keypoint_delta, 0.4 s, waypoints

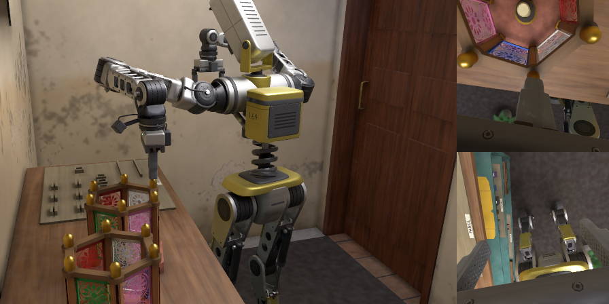R -73 302 1805, 0 100 0, 83 0 56, 110. L -180 400 1067, 0 100 0, -28 0 96, 0. Base. Camera 633, 1 30 95, 100 -3 0

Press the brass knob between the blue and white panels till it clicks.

L499523500499499500499499500 B500500500
